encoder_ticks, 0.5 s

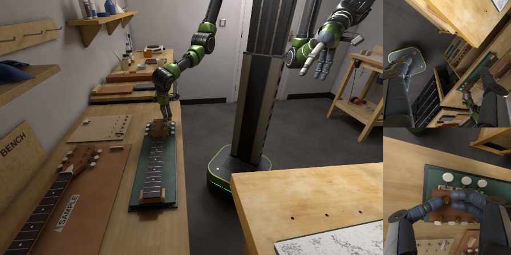R joints -2 26 55 -26 -100 -56, 595 -234 54, 8 13 -99, 53 83 15, 12, tips 0 -15 130, 12 14 130, -12 14 131. L joints 32 -4 141 40 -92 148, 441 324 348, 27 -9 -96, 91 -31 29, 126, tips 0 75 145, 12 -74 147, -12 -74 147. Torso joints 831. Base. Camera 1182 360 557, -67 -49 -56, -58 81 -2
2028,2346,2679,1756,915,1411,12,0,-15,130,12,14,130,-12,14,131,2412,2007,3651,2508,997,3737,126,0,75,145,12,-74,147,-12,-74,147,831,0,0,2048

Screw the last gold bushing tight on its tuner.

2041,2240,2839,1763,1295,617,12,0,-15,130,12,14,130,-12,14,131,2411,2008,3651,2508,997,3737,126,0,75,145,12,-74,147,-12,-74,147,831,0,0,2048
